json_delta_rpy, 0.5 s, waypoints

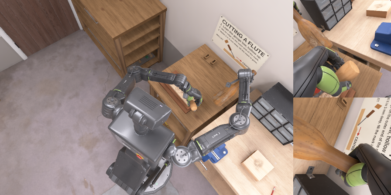R 699 -320 1081, 17 -63 -75, 70 62 -36, 0, tips 13 47 120, 20 42 122, 4 47 124, -12 47 122, -27 47 108. L 412 -114 1016, -28 -18 -94, -60 80 3, 32, tips 15 -21 125, 21 -68 126, 4 -67 125, -12 -64 122, -27 -64 109. Base. Camera -173 -203 2278, 33 26 -91, 59 -81 -2

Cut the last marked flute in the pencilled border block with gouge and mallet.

{"right": {"position": {"x": -21.1, "y": 0.1, "z": -12.9}, "rotation": {"roll": -5.7, "pitch": -15.6, "yaw": -7.0}, "thumb": {"thumb_x": 15.0, "thumb_y": 34.4, "thumb_z": -22.8}, "index": {"index_x": -2.9, "index_y": -27.5, "index_z": -19.7}, "middle": {"middle_x": 1.5, "middle_y": -10.8, "middle_z": -6.7}, "ring": {"ring_x": 0.0, "ring_y": 0.7, "ring_z": 0.0}, "little": {"little_x": 0.5, "little_y": 0.0, "little_z": -0.2}}, "left": {"position": {"x": -26.6, "y": -15.6, "z": -16.4}, "rotation": {"roll": 5.4, "pitch": -5.3, "yaw": -21.0}, "grip": 0.18, "thumb": {"thumb_x": 5.9, "thumb_y": -39.0, "thumb_z": -15.0}, "index": {"index_x": -0.6, "index_y": 22.4, "index_z": -7.8}, "middle": {"middle_x": 0.0, "middle_y": 9.8, "middle_z": -3.4}, "ring": {"ring_x": 0.8, "ring_y": 3.0, "ring_z": -1.4}, "little": {"little_x": -0.1, "little_y": 0.0, "little_z": 0.0}}, "base": {"forward": -0.1, "left": -0.1, "turn_left": 0.0}}
